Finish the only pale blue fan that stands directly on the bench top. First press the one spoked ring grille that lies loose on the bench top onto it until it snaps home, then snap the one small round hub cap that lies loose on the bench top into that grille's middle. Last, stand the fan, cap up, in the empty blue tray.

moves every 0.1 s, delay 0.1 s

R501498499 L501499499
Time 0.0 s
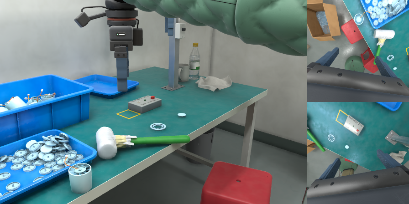C520 R514534552500600500495500600110e611498632 L480546412500600500495500600110e563506317

R501501496500502500500 L505498499
R500505492500506500496 L510496497
R499513484500513500500 L519491495
R497521475500521500496 L530487492
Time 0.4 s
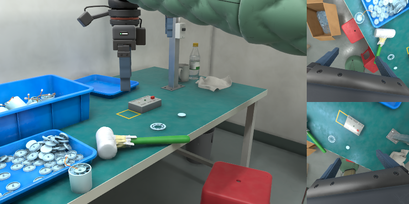C520 R514536550500600500501500600106e610498631 L482546412500600500495500600110e563506316

R496528469500527500500 L539484490
R495531465500530501497e473497483 L545483488e518495479
R495533464500531501500 L548482488e520493478
R495531465500531500496 L548481488
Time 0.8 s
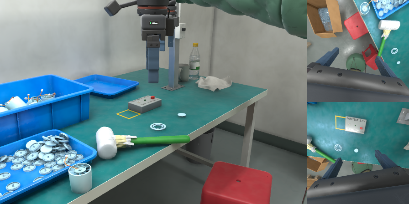C520 R511548537500600500540500592099e602498627 L499539407500600500495500600110e571504307

R495533465500532500500 L545482489
R495534464500532500497 L542483490
R495533464500531500500e468501476 L532487492
R495533464500531500496 L522491494
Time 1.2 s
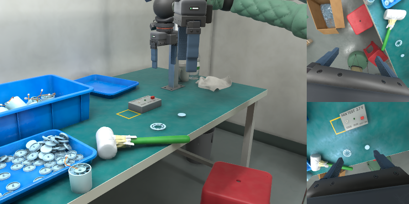C520 R508563522501600500576499564092e591498620 L516533403499600500495500600110e580501297

R494535465500531501500 L512495497
R494538465500531501497
R495537468500529501500e469508472
R496538470500527500500e470510472 L502498500
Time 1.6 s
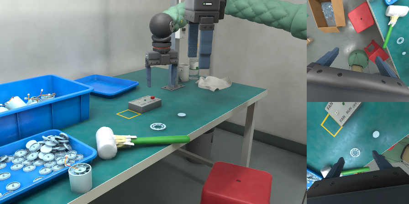C520 R505579508500600501597499525085e579499610 L520531402500600500495500600110e582501295

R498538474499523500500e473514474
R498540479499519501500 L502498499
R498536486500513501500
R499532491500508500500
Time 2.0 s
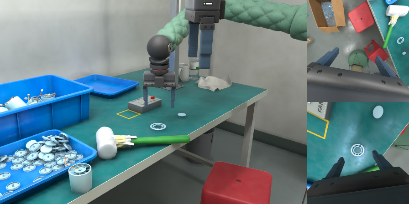C520 R503596498500600500600500493085e569503601 L521531401500600500495500600110e583501295

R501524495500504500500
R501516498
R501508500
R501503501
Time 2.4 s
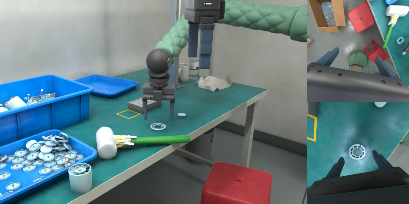C520 R503606496501600501599499488085e565509598 L521531401500600500495500600110e583501294

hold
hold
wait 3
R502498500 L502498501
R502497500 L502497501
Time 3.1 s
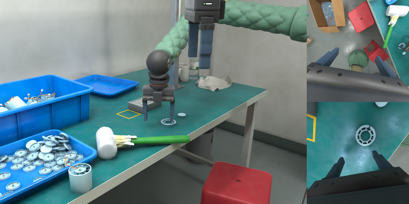C520 R503607496500600500599500488085e565509598 L521531401500600500495500600110e583501294

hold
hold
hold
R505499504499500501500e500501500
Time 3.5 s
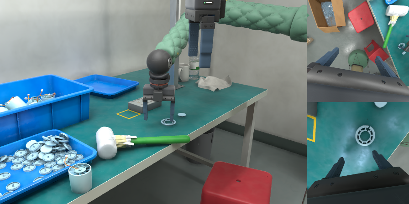C520 R503606496500600500599500488085e565509598 L521531402500600500495500600110e583501295

R510499510
R517499519
R522500525
R520505523
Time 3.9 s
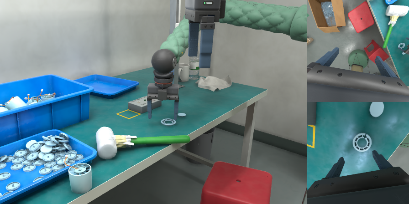C520 R508606501499600500599500488085e569509603 L521531402500600500495500600110e583501295

R514511516
R507515507
R503514502
R501509500e493504493 L501499499
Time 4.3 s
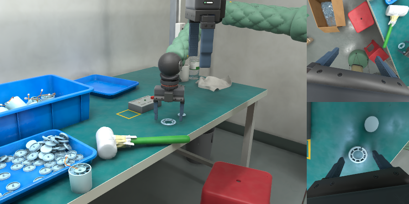C520 R513612507500600499599500488085e574512609 L521531402500600500495500600110e583501294

R501504500
R501500499
hold
hold
